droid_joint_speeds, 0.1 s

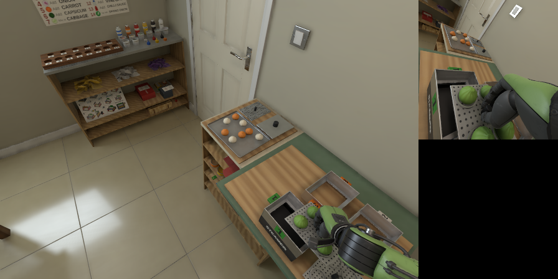R joints -44 62 131 -61 76, 306 -372 176, 1 -9 -100, 92 -39 4, 6, tips 15 35 124, 24 57 126, 6 56 126, -10 42 58. Torso joints 868. Base. Camera 128 -10 822, 67 -8 -74, -11 -99 0

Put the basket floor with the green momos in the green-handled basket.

[0.36, -0.46, -0.02, -0.07, -0.58, 1.00, 0.000, 0.000, 0.000, 0.000, 0.000, 0.000, 0.000, 0.000, 0.000, 0.000, 0.000, 0.000, 0.000, 0.000, 0.000, 0.00]
